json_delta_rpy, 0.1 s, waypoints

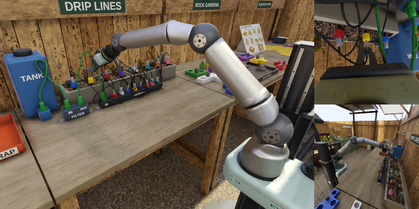R 317 -754 179, 31 -69 -66, 92 40 1, 12. Camera 695 148 495, -58 -66 -48, -75 66 2

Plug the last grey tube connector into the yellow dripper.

{"arm": {"position": {"x": 7.8, "y": -18.7, "z": -12.1}, "rotation": {"roll": -1.0, "pitch": -0.3, "yaw": 0.0}, "grip": 0.00}}
